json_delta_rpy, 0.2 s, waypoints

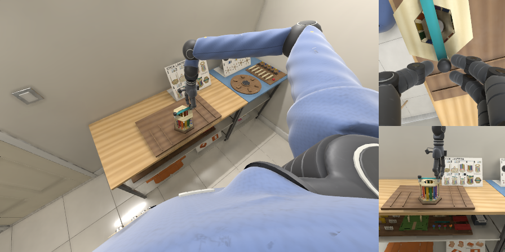R 728 -259 214, 1 0 -100, 100 -6 1, 26, tips 0 -25 176, 15 24 177, -15 24 178. Base. Head -20 55. Camera 125 -32 886, 53 -19 -82, -34 -94 0

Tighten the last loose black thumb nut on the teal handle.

{"arm": {"position": {"x": 0.6, "y": 0.4, "z": -0.2}, "rotation": {"roll": 0.1, "pitch": 0.0, "yaw": 18.0}, "thumb": {"thumb_x": 0.0, "thumb_y": -0.1, "thumb_z": 0.0}, "index": {"index_x": 0.0, "index_y": 0.9, "index_z": -0.1}, "middle": {"middle_x": 0.0, "middle_y": 0.2, "middle_z": 0.0}}, "head": {"pan": 0.1, "tilt": 0.0}}
